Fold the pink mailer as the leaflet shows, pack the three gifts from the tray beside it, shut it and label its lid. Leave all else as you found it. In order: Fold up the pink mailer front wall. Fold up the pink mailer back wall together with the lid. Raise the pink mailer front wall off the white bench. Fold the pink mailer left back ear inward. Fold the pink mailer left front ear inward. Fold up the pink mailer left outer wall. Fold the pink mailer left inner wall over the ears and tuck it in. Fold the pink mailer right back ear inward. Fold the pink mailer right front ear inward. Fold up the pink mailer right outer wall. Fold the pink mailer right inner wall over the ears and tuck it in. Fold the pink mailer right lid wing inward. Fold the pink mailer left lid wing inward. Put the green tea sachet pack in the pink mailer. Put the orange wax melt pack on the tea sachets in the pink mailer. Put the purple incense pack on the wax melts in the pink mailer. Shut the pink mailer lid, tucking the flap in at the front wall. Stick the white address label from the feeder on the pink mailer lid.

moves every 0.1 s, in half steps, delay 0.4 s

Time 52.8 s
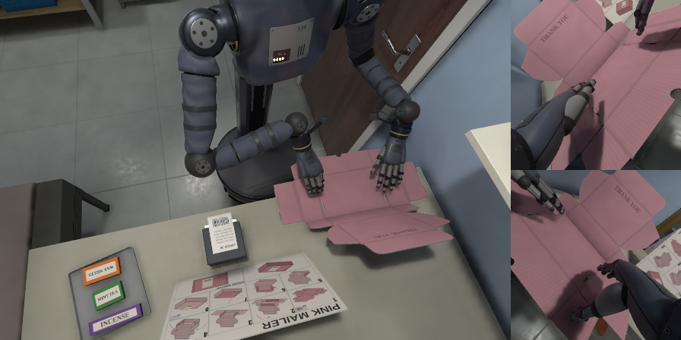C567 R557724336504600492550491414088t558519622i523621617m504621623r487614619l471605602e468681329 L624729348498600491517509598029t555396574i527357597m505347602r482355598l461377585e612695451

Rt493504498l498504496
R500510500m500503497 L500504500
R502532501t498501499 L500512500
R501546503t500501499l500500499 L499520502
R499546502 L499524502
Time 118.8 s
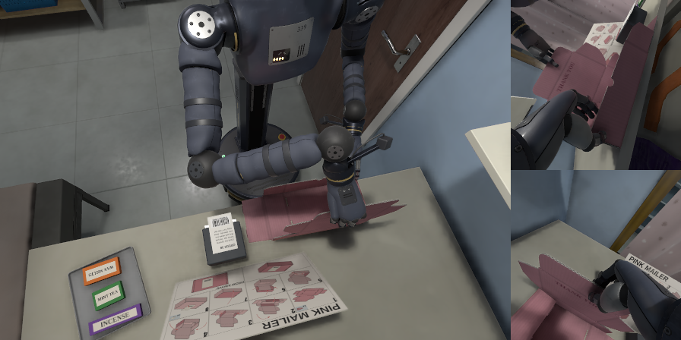C567 R565667289521598503524498403000t515540624i521553625m505552625r487551621l473551609e476657312 L586716333521576439549546574033t515477624i521429626m504429625r488429622l472427609e599697458

hold
L506502499511508498500t500501500i500500499m500498500r500498500l501498500
L507500497519514496500t500504500i500497499m500496500r500496500l500496500
L509500497522518495500t500505500i500496499m500495500r500495500l500495500
Rt501528486i499489495m500491495r501496498 L508500498524518496500i500496500
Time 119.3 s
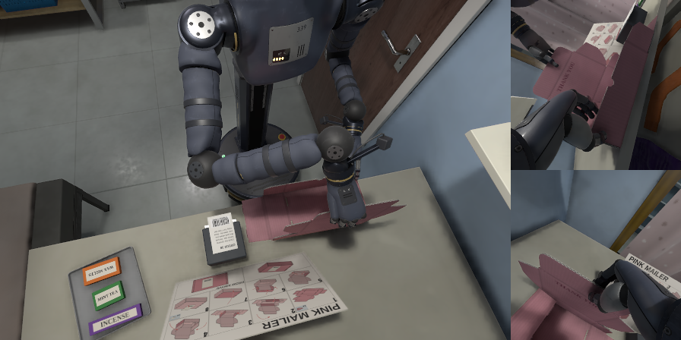C567 R565667289521598503524498403000t515540624i521553625m505552625r487551621l473551609e476657313 L586716333521576439549546574034t515477624i521429626m504429625r488429622l472427609e590699458

L508500498524518496500t500505500i500494500m500496500r500496500l500496500
L507502497521516497500
L504502498514510497500i500497500
hold
hold
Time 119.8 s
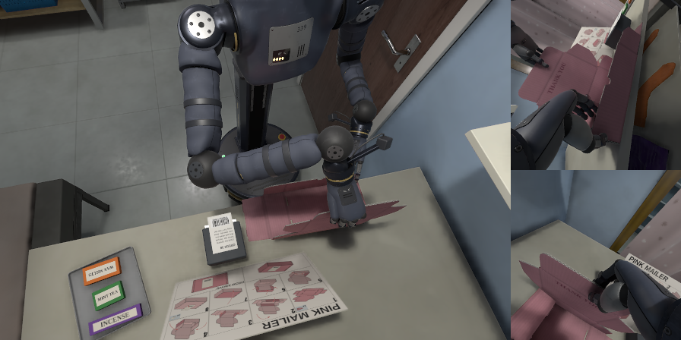C567 R565667289521598503524498403000t515540624i521553625m505551624r488550621l473551609e476657313 L588716333516586451560531574044t515482624i521423625m504424625r488423622l472421609e605699449

Li500501501
Le490504501
Li500502500e465512499
Li500502500e441520495
Li500502500e429524492
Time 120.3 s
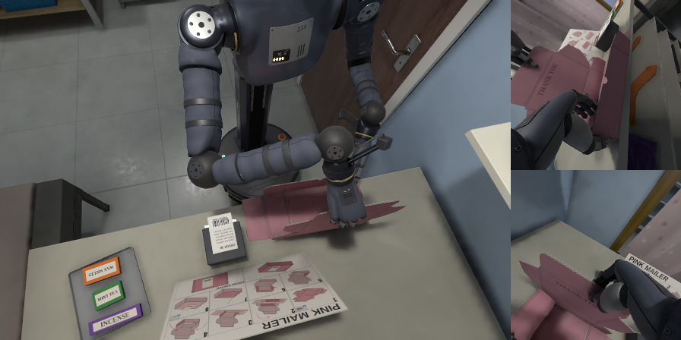C567 R565667289521598503524498403000t515540624i521553625m506551624r488550621l473551609e476657313 L588717333515589457565524572050t515485624i521419625m504421625r488421622l472419609e609698446

Li501502500e426522490
Li501503500e426518486
Le425514483
Le449508486
hold
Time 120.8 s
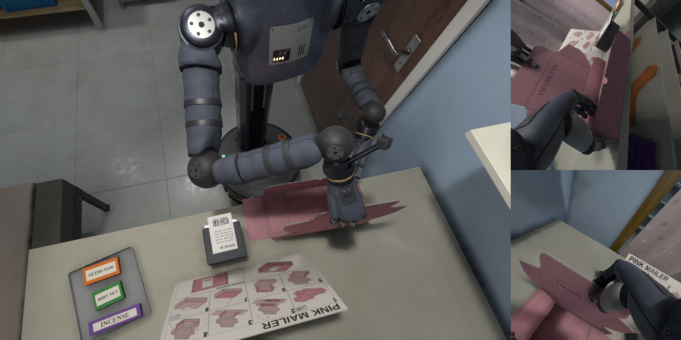C567 R565667289521598503524498403000t515540624i521553625m506551624r488550621l473551609e476657313 L588717333514589457565524572050t515485624i521420626m504421625r488421622l472419609e594703444

L503502499
Li500503500
hold
Lt500502500i500500499m500497500r500497500l500497500
L503500499506506499500i500499500e530498491
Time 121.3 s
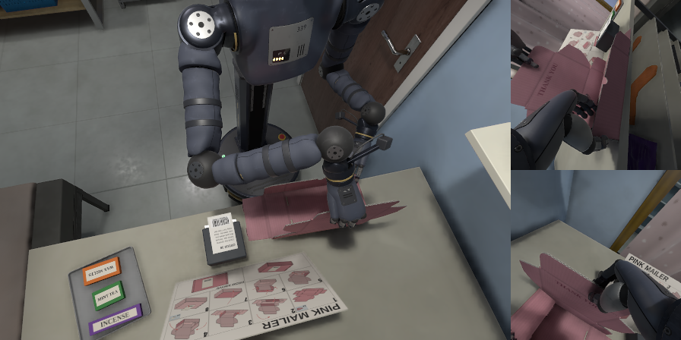C567 R565667289521598503524498403000t516540624i521553625m506551624r488550621l473551609e476657313 L588717333515589457565524572049t515485624i521421626m504421625r488421622l472419609e584705442

L507500497513516499500t500502500e568494479
L509500497516520498500t500504500i500496500m500497500r500497500l501497500
L510500495513522499500t500503500m500498500r500498500l501498500
L509500497510524499500t500505500i501494500m500495500r500495500l500496500
L510500495509524501500t500502500i501496500m500498500r500498500l500498500
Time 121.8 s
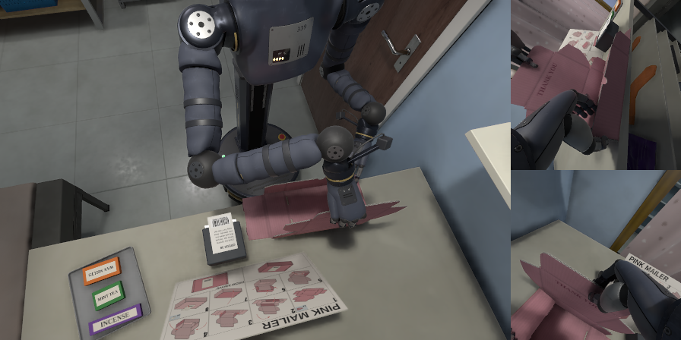C567 R565667289521598503524498403000t516540624i521553625m506551624r488550621l473551609e476657313 L589717333513591460569521569053t515487624i521419625m504419625r488418622l472416609e591704440

L510502492511526502500t500504500i501495500m500496500r500496500l500498500
L508502491509528504500t500502500i500497500m500498500r500498500
L508502488510530506500
L507504485512532508500t501498500i500502500m500502500r500502500l500501500
L505506484511534509500t501496500i500502500m500501500l500502500
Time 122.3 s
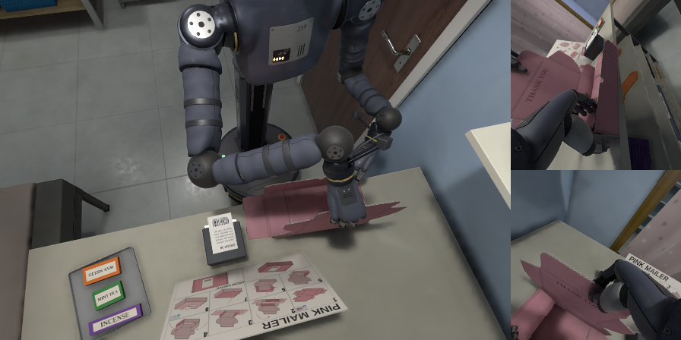C567 R565667289521598503524498403000t516540624i521553625m506551624r488550621l473551609e476657313 L591717332505594467583515554064t515492624i521412625m504414625r487414622l472411609e604701431

L504506483511534509500t501490500i500506500m500502500r500504500l500504500
L501508487509526508500t501482498i499510500m500505500
L500510488505518503500t501483498i499510500m500506500r500504500l500503500
L499512494503512499500t500496500i500504500m500502500
L498514496501508498500t499499500i500505500m500504500r500507500l500506500
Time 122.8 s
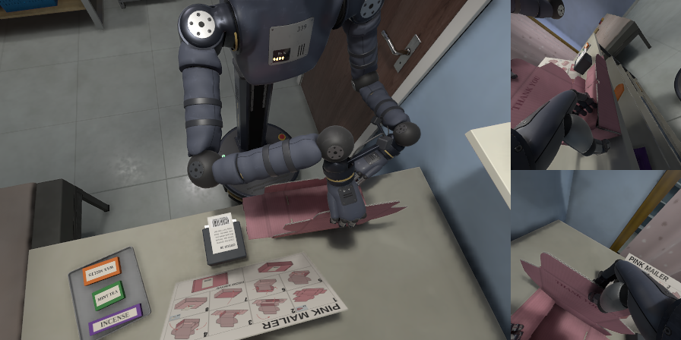C567 R565667289521598503524498403000t516540624i521553625m506551624r488550621l473551609e476657313 L592717330490597476594517531063t515490624i521412625m504414625r487414622l472413609e614697418

L498516496505506496500t499498500i500505500m500504500l500506500
L498516496507504493500r500505500l500505500
L498516496512502489500t500495500i501503500m500502500r500503500l500503500
L498518496519500486500i501503500m500503500r500503500l500502500
L496518495520500484500t500495499l500502500
